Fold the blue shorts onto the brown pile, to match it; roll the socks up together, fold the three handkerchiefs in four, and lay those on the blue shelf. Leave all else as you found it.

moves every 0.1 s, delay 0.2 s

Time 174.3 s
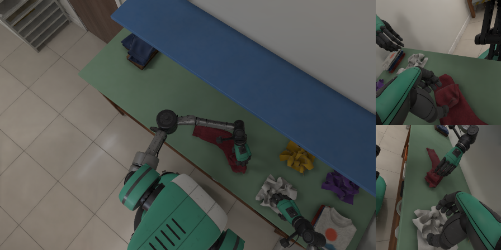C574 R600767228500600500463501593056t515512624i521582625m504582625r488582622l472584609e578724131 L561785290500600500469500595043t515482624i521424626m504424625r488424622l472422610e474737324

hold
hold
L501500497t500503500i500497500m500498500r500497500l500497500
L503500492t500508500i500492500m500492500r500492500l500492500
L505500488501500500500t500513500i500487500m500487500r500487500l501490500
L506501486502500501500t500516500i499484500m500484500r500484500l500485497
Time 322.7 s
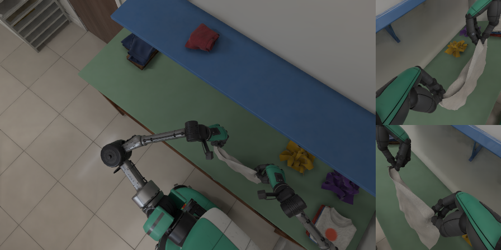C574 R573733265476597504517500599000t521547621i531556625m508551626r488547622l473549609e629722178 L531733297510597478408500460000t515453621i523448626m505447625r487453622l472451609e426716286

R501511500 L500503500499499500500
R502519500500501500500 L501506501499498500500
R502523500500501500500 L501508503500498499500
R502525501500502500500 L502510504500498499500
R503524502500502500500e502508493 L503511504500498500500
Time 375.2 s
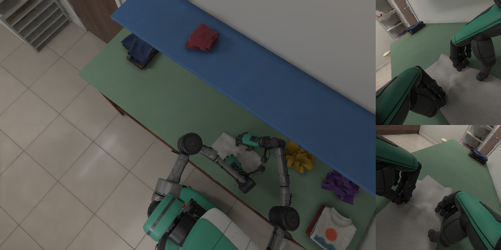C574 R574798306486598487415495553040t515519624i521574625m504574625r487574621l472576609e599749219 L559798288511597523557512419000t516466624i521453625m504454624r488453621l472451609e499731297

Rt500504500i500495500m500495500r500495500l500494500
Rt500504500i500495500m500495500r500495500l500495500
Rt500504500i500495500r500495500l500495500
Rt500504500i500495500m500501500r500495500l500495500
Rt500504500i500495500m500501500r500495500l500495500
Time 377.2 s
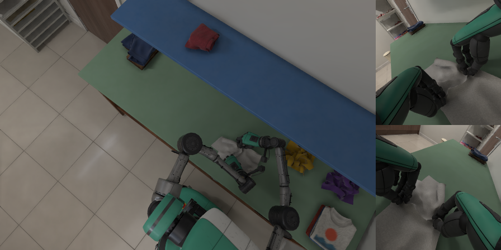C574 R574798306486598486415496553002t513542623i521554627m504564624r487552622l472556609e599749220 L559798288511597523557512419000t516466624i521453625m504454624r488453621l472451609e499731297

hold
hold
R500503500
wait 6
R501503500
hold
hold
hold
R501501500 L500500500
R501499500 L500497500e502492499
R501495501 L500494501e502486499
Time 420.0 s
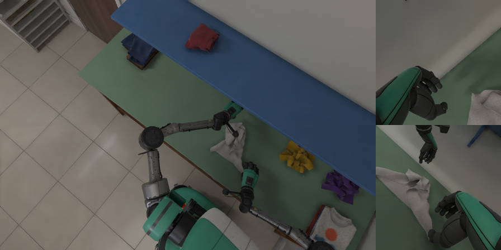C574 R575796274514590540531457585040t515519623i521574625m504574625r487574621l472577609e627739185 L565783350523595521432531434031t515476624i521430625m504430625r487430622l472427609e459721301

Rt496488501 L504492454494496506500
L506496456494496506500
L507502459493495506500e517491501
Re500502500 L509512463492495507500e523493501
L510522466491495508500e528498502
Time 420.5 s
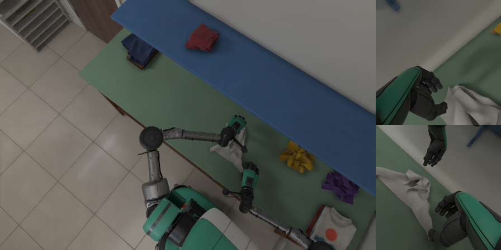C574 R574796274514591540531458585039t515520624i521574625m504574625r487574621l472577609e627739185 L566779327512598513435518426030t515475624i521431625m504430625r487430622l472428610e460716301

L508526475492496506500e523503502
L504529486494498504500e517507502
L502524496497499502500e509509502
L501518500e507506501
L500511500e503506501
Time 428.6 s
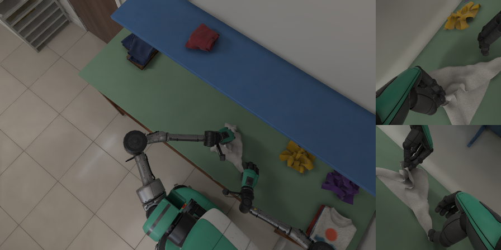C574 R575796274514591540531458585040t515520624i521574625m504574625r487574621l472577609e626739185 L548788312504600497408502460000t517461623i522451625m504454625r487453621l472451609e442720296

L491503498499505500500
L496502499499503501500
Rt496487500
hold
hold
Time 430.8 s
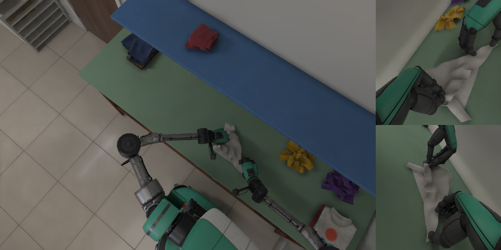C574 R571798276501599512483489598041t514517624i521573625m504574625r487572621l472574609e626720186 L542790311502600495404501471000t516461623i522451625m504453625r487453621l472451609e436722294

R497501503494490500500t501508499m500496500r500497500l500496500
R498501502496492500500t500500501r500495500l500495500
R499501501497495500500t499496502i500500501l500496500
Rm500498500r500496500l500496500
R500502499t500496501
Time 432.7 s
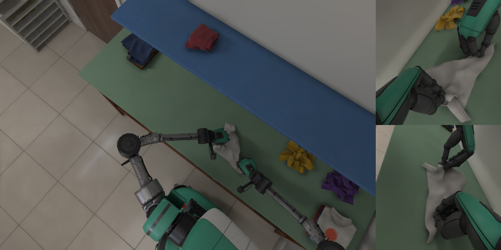C574 R569799277500600501465499593000t516551616i521556623m504555621r487560622l473561609e622714192 L542790311502600495404501471000t516461623i522451625m504453625r487453621l472451609e436722294

Rt500490507i500501502m500500503l500495500
R500501500t500500502i500499501m500497501r500494500l500495500
Rt500503501i500497501m500496501r500494500l500494500
Rt500504500i500496500m500495500r500494500l500494500
R501501499t500505500i500495500m500494500 L500499500
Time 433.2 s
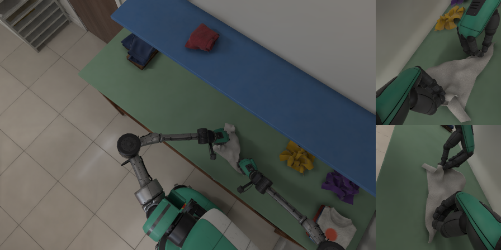C574 R569798277500600501465499594000t515541624i521556625m504555625r487553622l472555609e622713192 L542790311502600495404501471000t516461623i522451625m504453625r487453621l472451609e436722294

R501498499t500505500i500495500m500499500 L499497499
R501493499i500494499m500500499 L498493498
R500486499t501507497m500497498 L498490498
R500481500t503524490i499485494m500490496 L497488498
R500481500t505538480i498478489m501486494 L496488498
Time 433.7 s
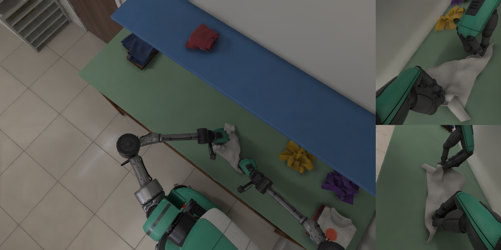C574 R570797277500600500464500593000t514543626i521553626m504552626r487547622l472549609e622713191 L542789310502600495404501471000t516461623i522451625m504453625r487453621l472451609e435722294

R500482500t506542475i496475487m502486493 L496489497
R500483500t501496500i498499499m501502500r500504500l500504500 L497489498
R500487500 L498491498
R500490500e497494498 L498493499
R500494500t504524488i498483493m501494497 L499496499
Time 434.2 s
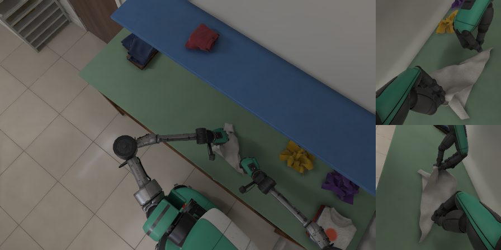C574 R570788277500600500465500594000t513549623i522552626m503548625r487547622l472549609e622709189 L540783309502600495404501471000t516461623i522451625m504453625r487453621l472451609e433722292

R500497500t504528486i498481492m501493497
Rt503518492i499486495m500496498
Rt501503498i500493498m499500500
Rt500496500i500498499m499502500
Rt500495500i500499499m500502501
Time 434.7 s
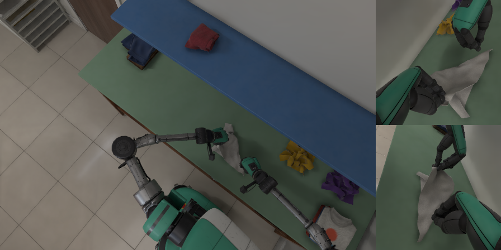C574 R570785277500600500464500593000t514549623i522553626m504549625r487551622l472552609e622707188 L539781309502600495404501471000t516461623i522451625m504453625r487453621l472451609e432722292

Rt500498500i500498500
Rt500500499m499501501
R499500500500499500500t500498500i500501500m499503500r500503500l500503500
R499500500500498500500t500487502i500510502m499513502r500508500l499511501
R498500501501497500500t500477502i501520501m499521501r500520501l500516501 L500501499
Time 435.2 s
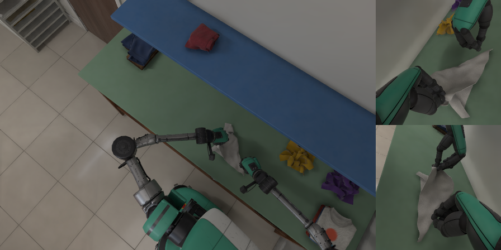C574 R570785277500600500464500593000t514544622i523552626m503550626r487551622l472553609e622707188 L539781309502600495404501471000t516461623i522451625m504453625r487453621l472451609e432722292

R498500501501495500500t500477501i500521500m500520500r500522500l500516500 L501502499
R498500501500494500500i499514499m501513499r500515499l501509499 L501503499
R498500501500494500500i498506499m502505499l501508499 L501502499
R498501501500494500500t501498500l501506499 L501503499
R498502501500494500500t501500500i499500499 L501503498
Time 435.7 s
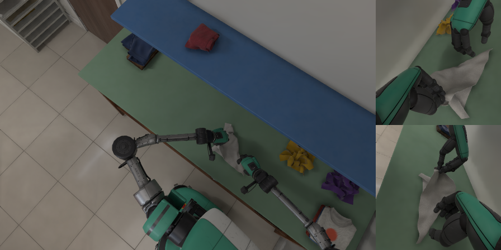C574 R569785277500600501458499591039t514520624i523574627m502573626r487573622l472571610e622708188 L540782309502600495404501471000t516461623i522451625m504453625r487453621l472451609e432722292

R499502501500494500500l500502500 L501504499
R499502501500494500500i500499500 L502503499
R499503501500496501500i500499500 L502504499
R499506500 L501504498
R499510500500499500500 L501505498
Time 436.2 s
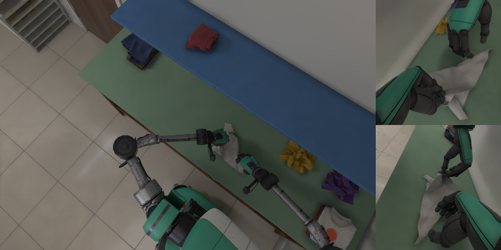C574 R568786278500600501449499586041t515519624i521575626m504574625r487575621l473577609e623711189 L540784308502600495404501471000t516461623i522451625m504453625r487453621l472451609e433722292

R499514500e499502504 L502506498
R499517500e498503506 L502506498
R499518500e499505505 L501506498
R499515500e499506505 L501504499
R500511500e499505504 L501503499
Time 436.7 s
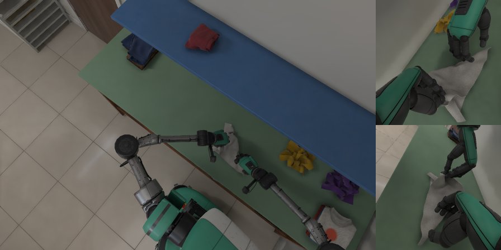C574 R567793278500600501447499585041t515519624i521574626m504574625r487575621l473577609e622714192 L541787307502600495404501471000t516461623i522451625m504453625r487453621l472451609e434723293

R500506500e500502501
hold
L500500500
hold
L500500500
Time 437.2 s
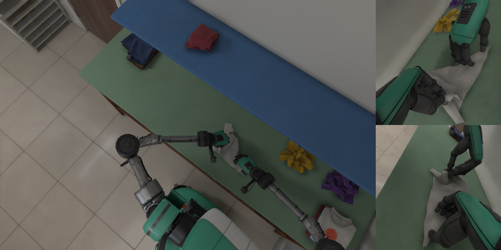C574 R567797278500600501447499585041t515519624i521574626m504574625r487575621l473577609e622716193 L542788307502600495404501471000t516461623i522451625m504453625r487453621l472451609e435722293

R500501500
R500502500
R500503499
R500503500
R500503500
R500503500
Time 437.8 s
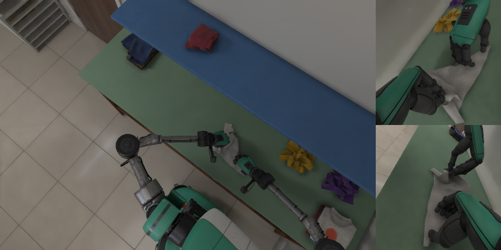C574 R567798278500600501447499585041t515519624i521574626m504574625r487575621l473577609e622716193 L542788307502600495404501471000t516461623i522451625m504453625r487453621l472451609e435722293

Rt500501501
R500503499500500500500i500501500
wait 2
Rt501501500
Rt501505500i500496500m500496500r500496500l500496500
Rt501506500i500495500m500495500r500495500l500495500
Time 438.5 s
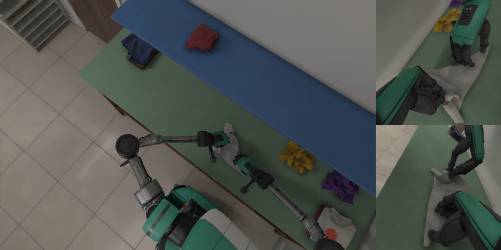C574 R567798278500600501447499585040t514519625i521574625m504574625r487575621l473577609e622716193 L542788307502600495404501471000t516461623i522451625m504453625r487453621l472451609e435722293

R500503500i500495500m500495500l500495500
Rt500502500i500494500m500495500r500495500l500495500
R500502500i500494500m500495500r500495500l500495500
Ri500494500m500495500r500495500l500495500
Ri500494500m500495500r500495500l500495500
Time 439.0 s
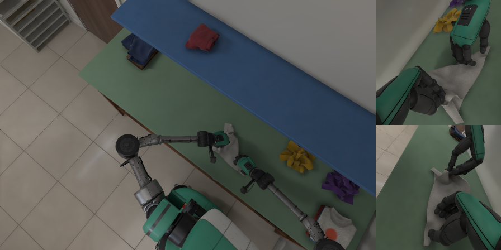C574 R567798278500600501447499585033t515520625i521568626m504568625r487568621l472570609e622716193 L542788307502600495404501471000t516461623i522451625m504453625r487453621l472451609e435722293

R500503500i500494500m500495500r500495500l500495500
Ri500493500m500494500r500495500l500495500
Ri500493499m500494499r500495500l500495500
R501503499i500492499m500494499r500495500l500495500
Ri500492499m500495500r500495500l500494500
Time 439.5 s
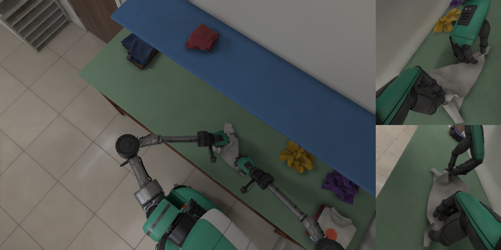C574 R567798279500600501447499585026t515519625i521560626m504560626r487560622l472562609e622716193 L542788307502600495404501471000t516461623i522451625m504453625r487453621l472451609e435722293

Rm500496500r500495500l500494500
Ri500494499m500495500r500495500l500494500
Ri500495499m500495500r500495500l501494500
Ri500495499m500495500r500494500l501495500
Rt500508499i499499500m500499500
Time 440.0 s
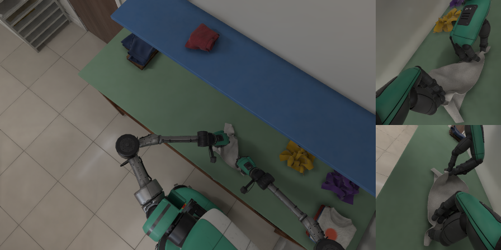C574 R567798278500600501447499585016t515521625i521550625m504552625r487553622l472553609e622716193 L542788307502600495404501471000t516461623i522451625m504453625r487453621l472451609e435722293

Rt502526494i499492497m501495498
Rt504541486i498484492m501491495
Rt505543480i497480489m501488493
Ri497480489m501487494
R500502500i497479488
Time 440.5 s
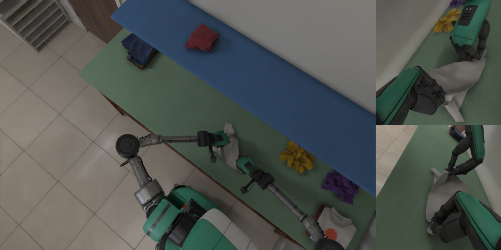C574 R567798278500600501447499585000t515535623i521546624m504548625r487547622l473549609e622716193 L542788307502600495404501471000t516461623i522451625m504453625r487453621l472451609e435722293

R500503500t506535481
Rt506535482
hold
hold
hold
hold
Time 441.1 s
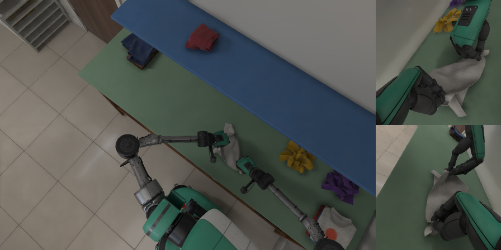C574 R567799278500600501447499585000t514540622i522548625m505541622r487547622l473549609e622717193 L542788307502600495404501471000t516461623i522451625m504453625r487453621l472451609e435722293

hold
R500502500
hold
hold
R500503500
hold
hold
R500502500
hold
R500503500
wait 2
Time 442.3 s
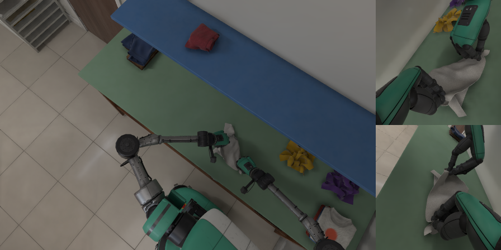C574 R567798278500600501447499585000t514540622i522548625m505541623r487547622l473549609e622717193 L542788307502600495404501471000t516461623i522451625m504453625r487453621l472451609e435722293

hold
R500497500499502500500 L499497500
R501490500499503501500 L499492501
R501480501498505502500t506532482 L498487501499500500500
R501473500498507503500 L497483500
R501470500498508503500 L496481498499500500500
R502470500498508503500e500487492 L497480498
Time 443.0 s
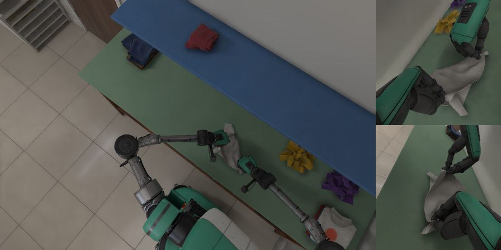C574 R568792278497600499453499588000t514542622i522549625m505542623r487547622l473549609e623714191 L541783307502600494404501471000t516461623i522451625m504453625r487453621l472451609e433722292

R502471499498507503500e500485491 L497479498498499500500
R502470499498506503500 L497478497498498500500
R502471497498506502500 L496478495498497500500
R502470497499506502500 L496477495498496499500
R501471495499506502500 L496476495497496499500
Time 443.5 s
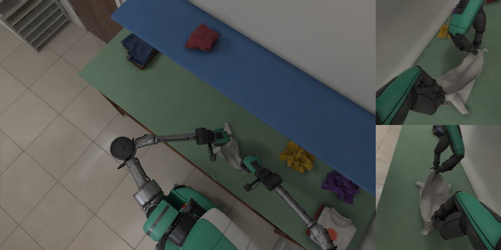C574 R569776278492600497464500593000t514542622i522549625m505542623r487547622l473549609e623707186 L539772306503600492405500468000t517461623i522451625m504453625r487453621l472451609e430721291

R500471495499506502500e499487489 L496475494497497499500e496494495
R501471495499506502500e499487488 L495475494498497500500
R501470495499506503500e499487487 L495475494498497500500
R501471494499506503500 L495475494497497499500
R500471495499506502500 L496474494497496499500
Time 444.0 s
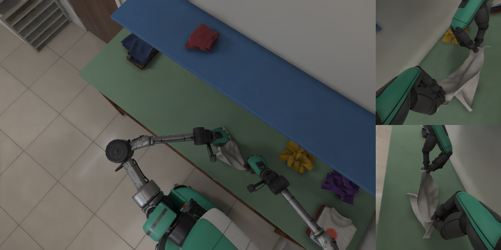C574 R569763275488599497473500596000t515542622i522549625m505542623r487547622l473549609e623702181 L537761303505599489407500463000t517461623i522451625m504453625r487453621l472451609e428720289

R500471495499505502500 L495474495498496499500
R500471495499505503500 L496473495498496499500
R500471495500505503500 L496473495497497499500
R500472495500505503500e497491491 L496472495497497499500
R499471494499505503500e496490491 L496471495497496499500
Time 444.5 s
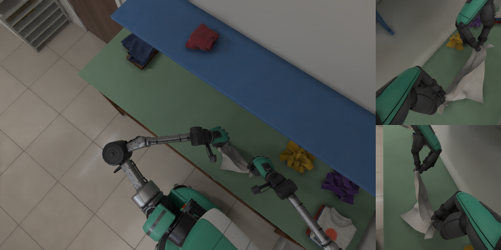C574 R569748272483598497483500598000t515542622i522549625m505542623r487547622l473549609e622698176 L535748300508598484410500457000t517460623i522451625m504453625r487453621l472451609e426718287

R499472494499505503500e497492492 L496471495497496499500
R499474495499504503500e497493494 L497473495497497499500
R500477496500504502500 L498476496498498499500
R499483497500503502500 L498482497499498499500
R499488498 L498487498499498500500
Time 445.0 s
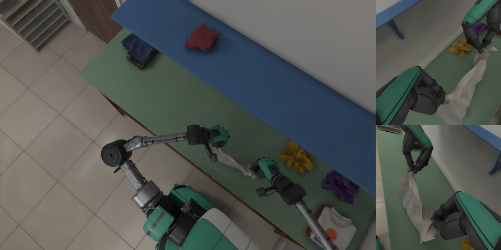C574 R568734270477597498491500600000t515542622i522549625m505542623r487547622l473549609e620694171 L533733297511597480412500452000t517460623i522451625m504453625r487453621l472451609e426716286

R500494499 L499493499499499500500
R500497499
hold
hold
R500500500
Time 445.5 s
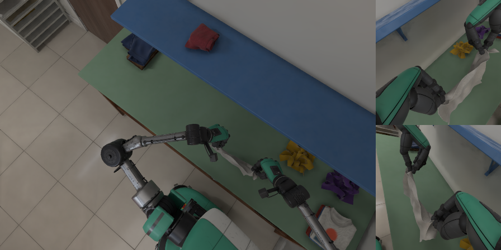C574 R568730269476597498493500600000t515542622i522549625m505542623r487547622l473549609e620693170 L532729296512597479413500450000t517460623i522451625m504453625r487453621l472451609e427714286

hold
hold
hold
hold
hold
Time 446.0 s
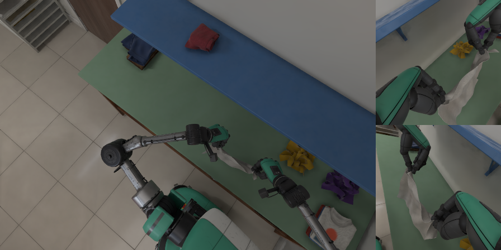C574 R568730269476597498493500600000t515542622i522549625m505542623r487547622l473549609e620693170 L532729296512597479413500450000t517460623i522451625m504453625r487453621l472451609e427714286

hold
hold
hold
hold
R500500500500501500500
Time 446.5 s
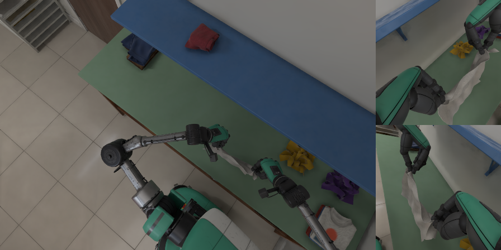C574 R568730269476597498493500600000t515542622i522549625m505542623r487547622l473549609e620693170 L532729296512597479413500450000t517460623i522451625m504453625r487453621l472451609e427714286

hold
hold
hold
hold
hold
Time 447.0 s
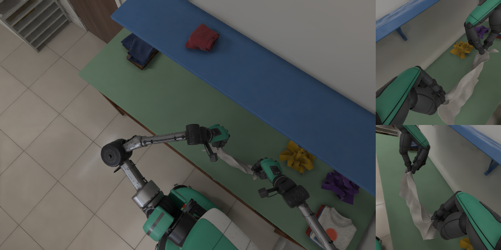C574 R568730269476597498493500600000t515542622i522549625m505542623r487547622l473549609e620692170 L532729296512597479413500450000t517460623i522451625m504453625r487453621l472451609e427714286

hold
hold
hold
hold
hold
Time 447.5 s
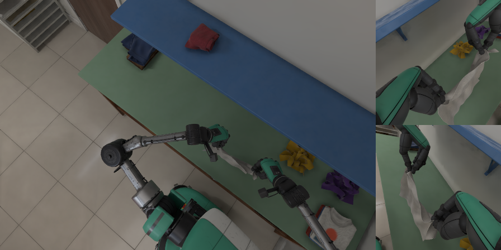C574 R568730269476597498493500600000t515542622i522549625m505542623r487547622l473549609e620692170 L532729296512597479413500450000t517460623i522451625m504453625r487453621l472451609e427714286

hold
hold
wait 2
L500501500
R501502499500501500500 L500506500
R502505499500502500500 L499512501500499500500
